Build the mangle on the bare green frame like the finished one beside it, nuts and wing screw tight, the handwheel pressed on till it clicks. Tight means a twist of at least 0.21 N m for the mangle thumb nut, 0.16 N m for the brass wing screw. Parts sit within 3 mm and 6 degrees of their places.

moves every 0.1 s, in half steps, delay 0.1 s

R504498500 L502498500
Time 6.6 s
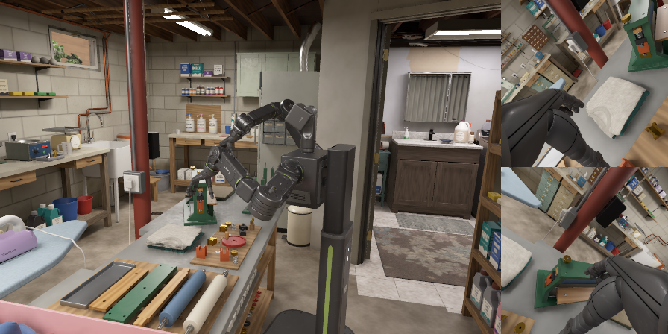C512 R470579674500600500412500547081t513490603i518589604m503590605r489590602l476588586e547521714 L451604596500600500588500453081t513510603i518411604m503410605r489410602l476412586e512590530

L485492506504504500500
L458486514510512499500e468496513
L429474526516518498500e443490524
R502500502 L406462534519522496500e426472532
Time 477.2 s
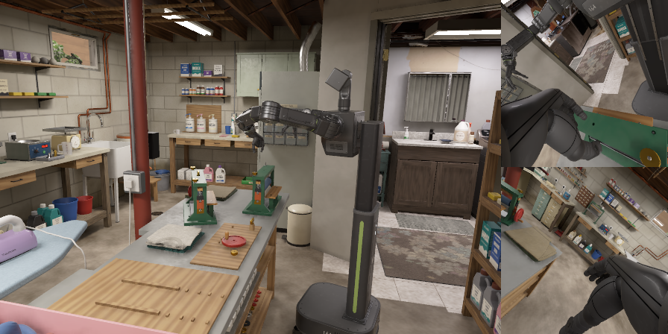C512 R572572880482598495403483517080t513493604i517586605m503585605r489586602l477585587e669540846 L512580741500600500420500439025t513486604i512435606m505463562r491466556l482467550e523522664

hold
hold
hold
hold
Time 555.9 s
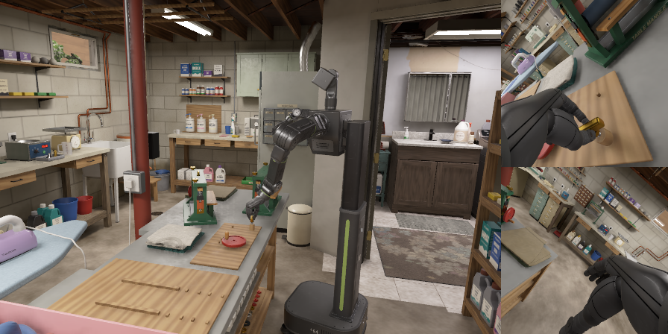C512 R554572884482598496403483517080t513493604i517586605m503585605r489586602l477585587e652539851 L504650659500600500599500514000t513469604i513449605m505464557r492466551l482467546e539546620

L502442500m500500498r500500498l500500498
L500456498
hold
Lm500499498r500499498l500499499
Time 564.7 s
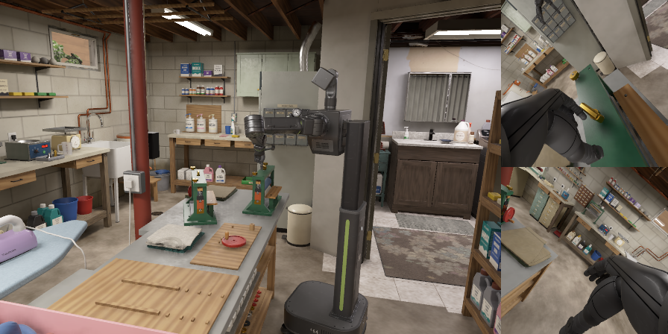C512 R554572884482598496403483517080t513493604i517586605m503585605r489586602l477585587e652539851 L519607757500600500493500400030t512492605i512434605m505463562r492467555l482468550e505538665

L548498469500504500500
L523500452i502498500
L500500444500504500500i502501500
L475500453i502504501
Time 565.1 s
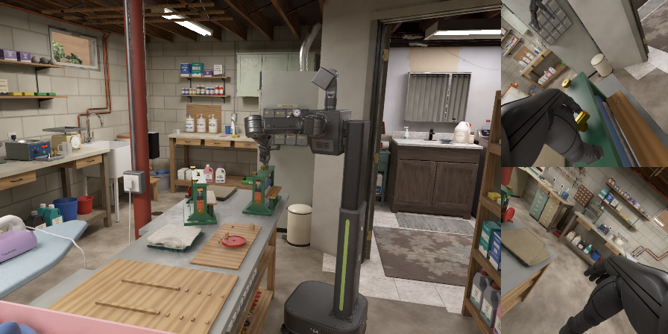C512 R555572884481598495403483517080t513493604i517586605m503585605r489586602l477585587e652539850 L527607755500600500491500400035t512492605i511424605m505463562r492467555l482468550e505539663

L457500467500504500500i501507501
L449500492i500508501
L448500516500502500500i499508500e493484525
Re498502502 L464500538500502500500i499505500
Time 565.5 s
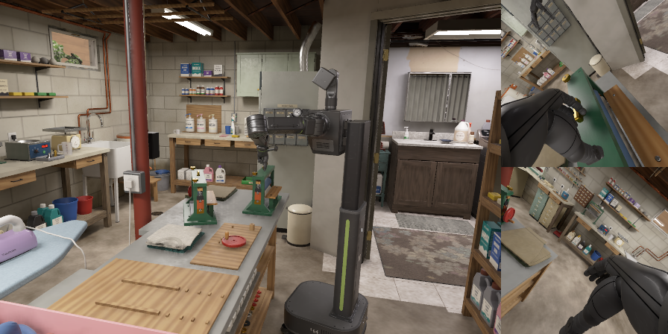C512 R555572884481598496403482517080t513493604i517586605m503585605r489586602l477585587e652539851 L522607749500600500488500401034t513492605i515427606m505463562r492467555l482468550e507537657

L484502551500502500500i498501499
L511500549500502502500
L536500540500502502500i498494500
L551500516i498492500
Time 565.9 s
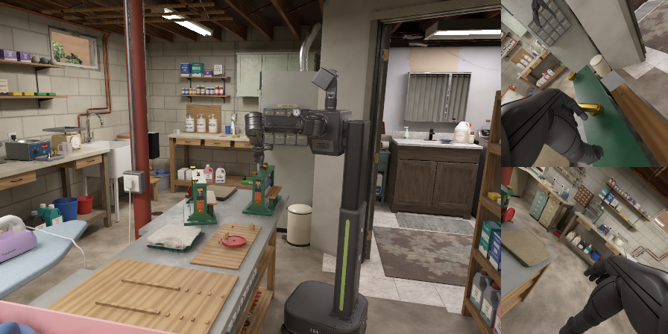C512 R554572884482598496403483517080t513493604i517586605m503585605r489586602l477585587e652539851 L518607756501600500487500401029t512492605i513437605m505463562r492467555l482468550e505535664

L555500492500504500500i499493500
L544500467i500495500
L524500450500504500500i501498500
L498500447500504500500i502501501
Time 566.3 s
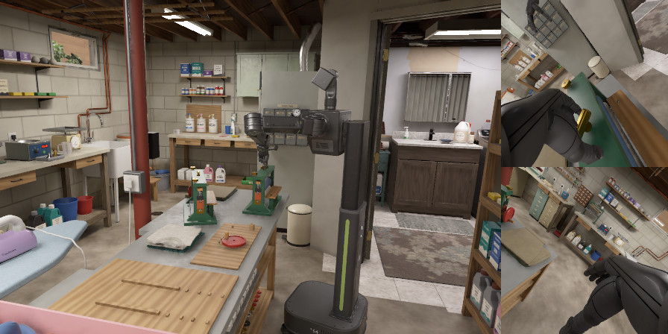C512 R555572884482598495403483517080t513493604i517586605m503585605r489586602l477585587e652539850 L525607757500600500486500401034t512492605i510427605m505463562r492467555l482468550e504536666

L473500453i503504501
L457500473500504500500i502507501
L446500494i501509500
L451500521500504500500i499509500
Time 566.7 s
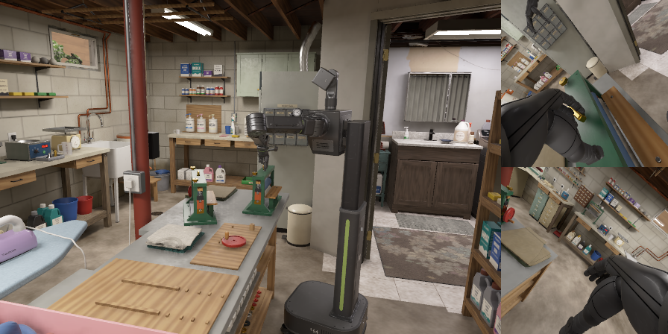C512 R555572884481598495403482517080t513493604i517586605m503585605r489586602l477585587e652539851 L524607750500600500484500401037t512492605i513422605m505463562r492467555l482468550e507536658

L463500540i499506500
L488500551500502500500
L514502552i498497500
L538500536500502500500i497494500
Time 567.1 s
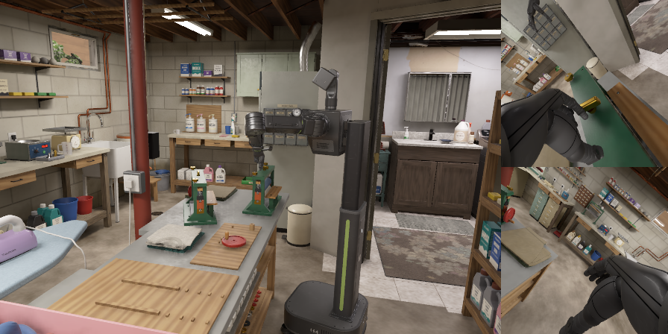C512 R554572883482598496403483517080t513493604i517586605m503585605r489586602l477585587e652539851 L517607754500600500481500402029t512492605i514437605m505463562r492467555l482468550e505535663

L553500516i498492500
L554498488500504502500i499493500e500498502
L544498465i500495500
L520498450502504500500i501498500
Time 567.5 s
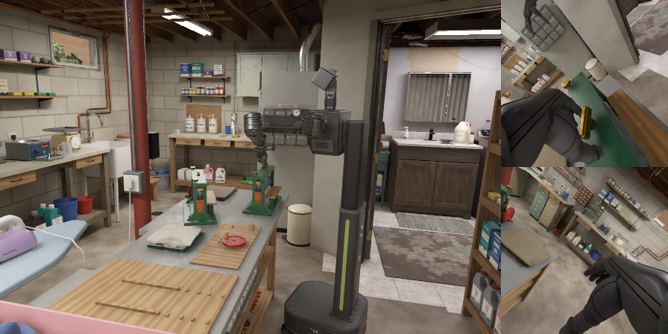C512 R554572884482598495403483517080t513493604i517586605m503585605r489586602l477585587e652539850 L523607758500600500480500402033t512492605i511429605m505463562r492467555l482468550e504536667

L494500445i502501500
L471500457500504498500i502504500
L455500473i502506500
L450500501500504500500i501508500
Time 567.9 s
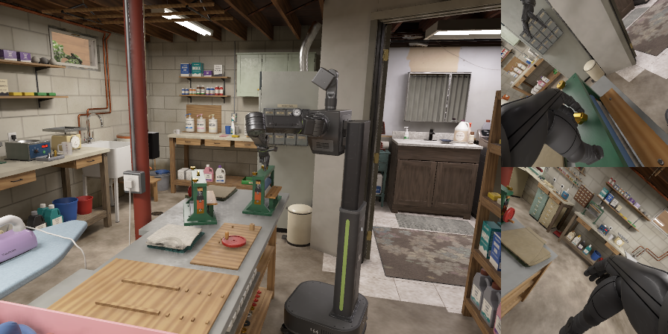C512 R555572884481598495403482517080t513493604i517586605m503585605r489586602l477585587e652539851 L524607751500600500478500402036t512492605i513423605m505463562r492467555l482468550e506535660

L451500523i499508500
L467500543500502500500i499506500e485492545
L488502551500502500500i498501500
L517502548i498497500
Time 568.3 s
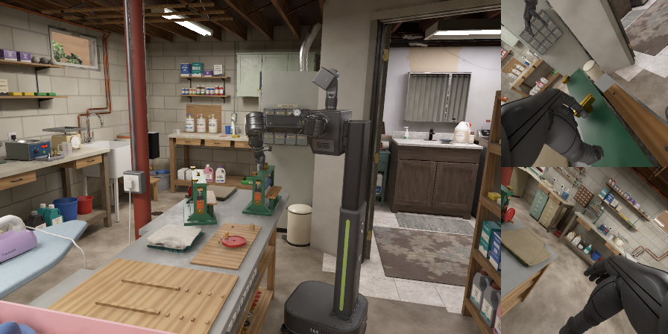C512 R555572883481598496403482517080t513493604i517586605m503585605r489586602l477585587e652539851 L518607752500600500476500403030t513492605i515435605m505463562r492467555l482468550e506535662

L538500536500502502500i497494500
L542498523500502502500i498493500
Li499493500
hold
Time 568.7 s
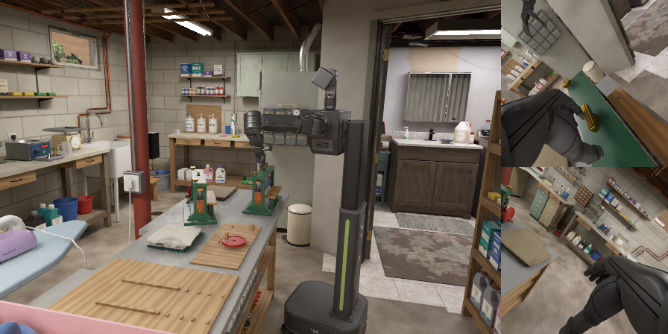C512 R554572884482598495403483517080t513493604i517586605m503585605r489586602l477585587e652539851 L520608758500600500475500403031t512492605i512434605m505463562r492467555l482468550e504534669

Li501497501
hold
Li502499501
L502500498t500496500i502504500
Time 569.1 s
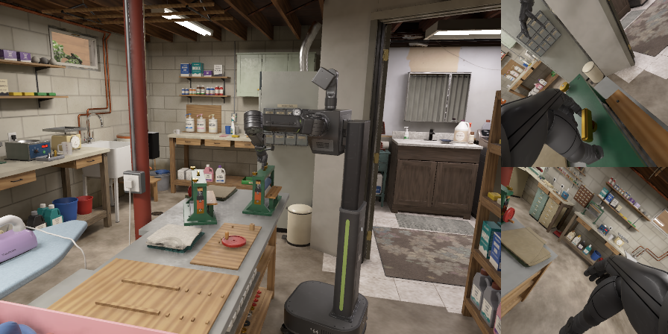C512 R555572884482598496403483517080t513493604i517586605m503585605r489586602l477585587e652539851 L522607759500600500475500403034t512492605i511427606m505463562r492467555l482468550e504534670

L504500500t500490500i501509500
L504500500t500490500
L504500502t500497500i501510500
Lt500497500i501509500
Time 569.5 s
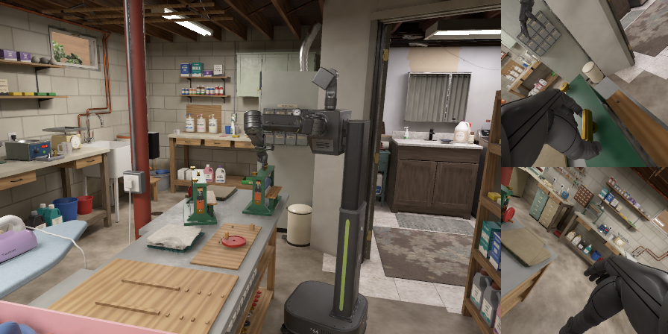C512 R555572884482598495403483517080t513493604i517586605m503585605r489586602l477585587e652539850 L522607760500600500475500403025t512484605i512431606m505463562r492467555l482468550e504534670

L502500500t500496499i501504499
L502500500t501488498i502510498m500500498r500499498l500499499
L504500502t501483496i502516497m500500497r500500497l501500498
Lt500490498i501511499l501500498
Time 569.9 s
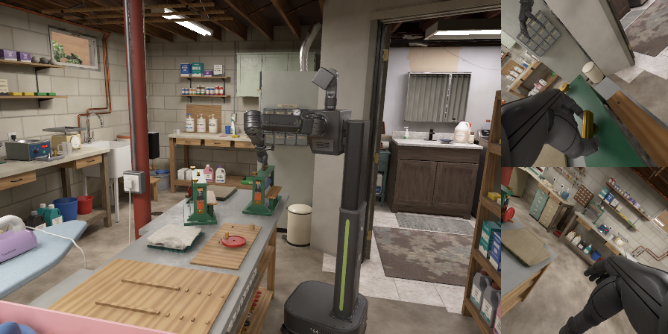C512 R555572884482598495403483517080t513493604i517586605m503585605r489586602l477585587e652539850 L523608760500600500475500403019t513481604i512435605m505463562r492467555l482468550e503534671

L504498502t499496499i500506499m500500497r500500498l501500498
L502498502500506500500t499503501i500499500m500500497r500500498l500500498
L502500500500520500500i500498500
L502500500500532500500t499499500i500500501r500499499l500499499
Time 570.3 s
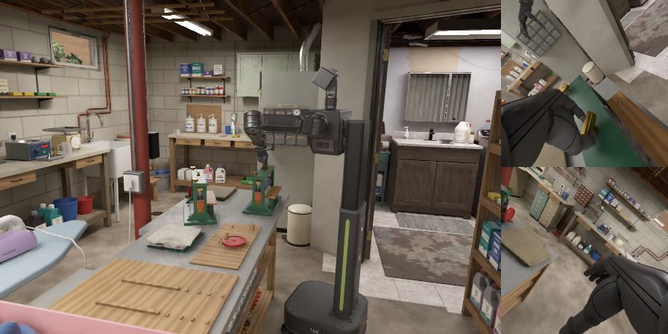C512 R555572884482598496403483517080t513493604i517586605m503585605r489586602l477585587e652539851 L523608761500600500474500403008t514474603i513443604m505463558r492466552l482467547e503534672

L502500498500542500500i500502500
L500500498500544500500i500502500
L500498498500546500500t499499500i500501500m500500501
L500498498502548500500i500499500r500500501l500500501e497524514
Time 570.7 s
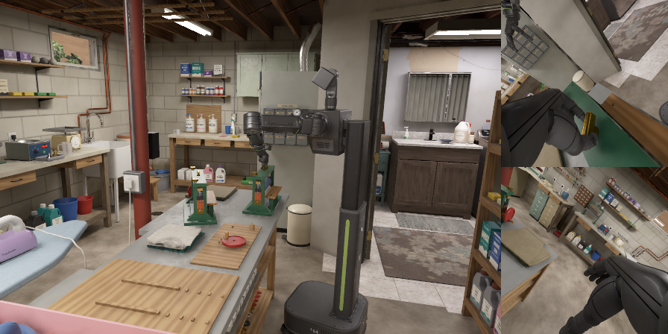C512 R555572884482598496403483517080t513493604i517586605m503585605r489586602l477585587e652539851 L523608761500600499456499410010t514475604i513442605m505463557r492466551l482466546e503536673

L502498498502548498500m500500502
L502500498502548498500t498500500m500500502r500500502l500501502
L502500498500546500500m500500502
L502500498500546500500m500500502
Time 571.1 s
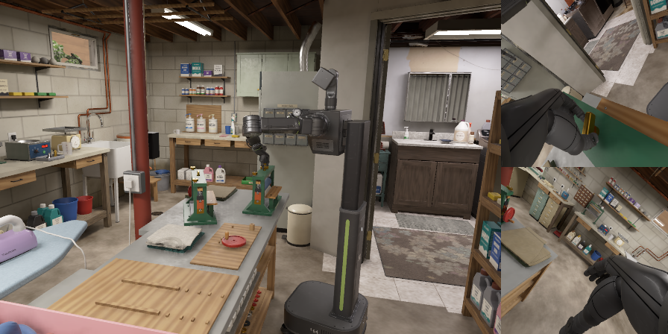C512 R555572884482598496403483517080t513493604i517586605m503585605r489586602l477585587e652539851 L523608761500600500437500423010t514475604i513440605m505464558r492466552l482466547e503540675

L500500498500546500500t498500500r500500501
L502500498500548500500l500500501e498514536
L502500498500548500500
L502500498500548500500t497504500r500500501
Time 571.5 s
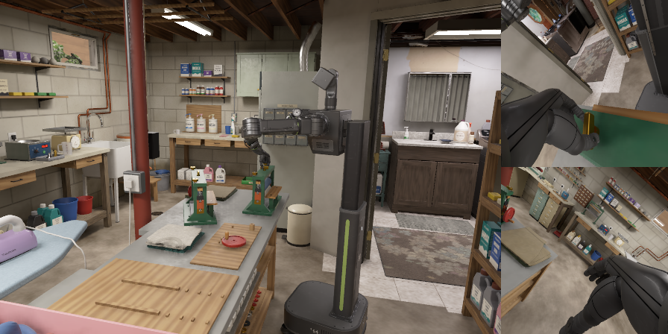C512 R555572884482598496403483517080t513493604i517586605m503585605r489586602l477585587e652539851 L523608761500600500417500444012t516476604i512440605m505464560r492466553l482467548e502543680

L500498498500546500500i501501500m500500501
L500500496500546500500e500502540
L500500496500548500500
L502500496500544500500i501501500
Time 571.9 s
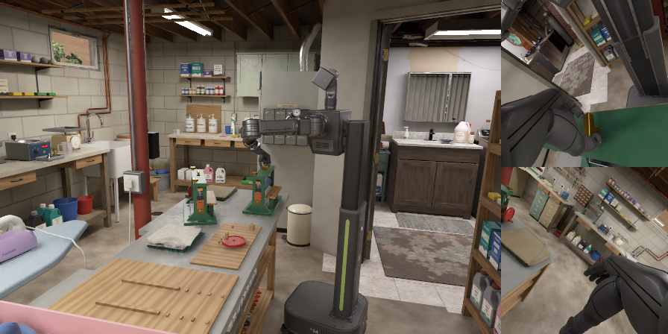C512 R555572884482598495403483517080t513493604i517586605m503585605r489586602l477585587e652539851 L523608762500600500405500467014t517478604i512439605m505464561r492466554l482467549e502544686

L502498496500536500500t495501500
L501500494500526500500t495495500i501503500e501494524
Re496496502 L503500494500520500500t494494499i501504499m500499499r500500499l501500499
L503500494500518500500t494499500m500499498r500500498
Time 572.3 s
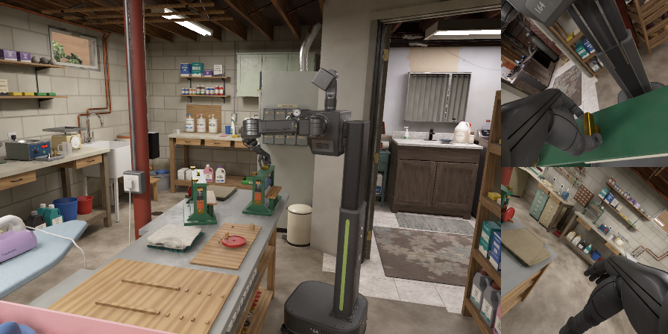C512 R555572884482598495403483517080t513493604i517586605m503585605r489586602l477585587e652540851 L523608762500600500401500488014t519478604i512439605m505464561r492466554l482467549e502544691

L503500494500518500500i501504500
L503500494500518500500t494501500i501503500m500500499e502492518
L503500494500518500500t494501500i501502500
L500498496500498500500t493497500m500500501
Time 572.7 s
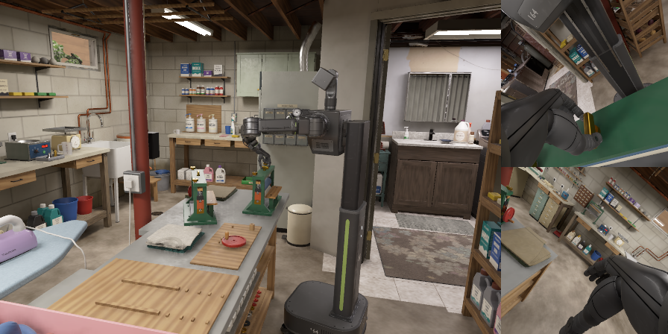C512 R555572884482598495403483517080t513493604i517586605m503585605r489586602l477585587e652539850 L523608762500600500400500497014t519478604i512439605m505463559r492466552l482467548e503542693

Lt493496500r500500501
hold
Lt493501500
hold
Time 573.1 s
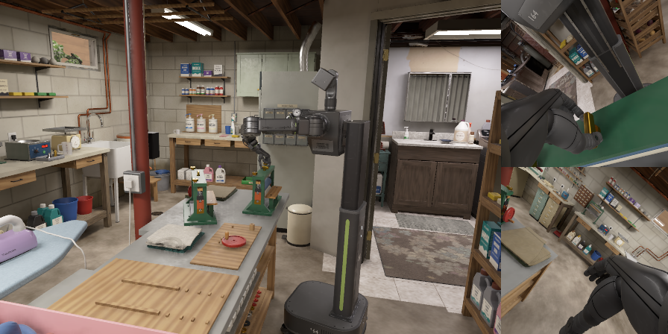C512 R555572884482598496403483517080t513493604i517586605m503585605r489586602l477585587e652540850 L523607762500600500400500496014t519477605i512438605m505463559r492466553l482467548e503542693

L502500496500498500500
L502500496500486500500t493502500i501502500l500500501
L500498496500474500500m500500501
L500488496502474500500
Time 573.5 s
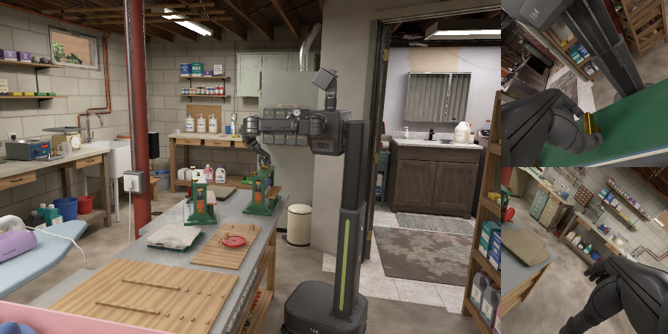C512 R555572884482598495403483517080t513493604i517586605m503585605r489586602l477585587e652540850 L523608762500600500400500493015t519478605i512439605m505463559r492466553l482467548e502542693

L500476496
L500460496r500500501
L498452496500496500500
L484450480502488502500
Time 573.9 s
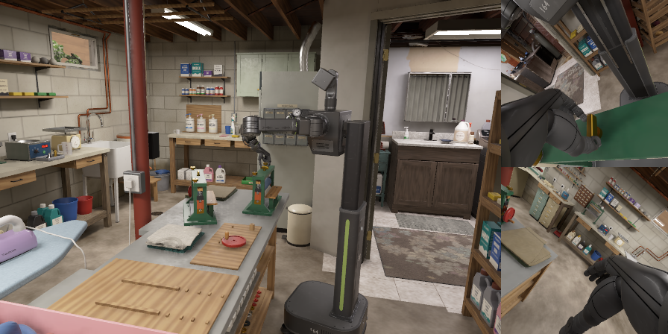C512 R554572884482598495403483517080t513493604i517586605m503585605r489586602l477585587e652540850 L523605762500600500402500482017t515481605i512439606m505463560r492466554l482467549e502540689

L464454460503474506500t499501500m500500502r500500501l500500501
L440456437505458511500
L424456419506446515500l500500501e515464379
L415454408508438517500
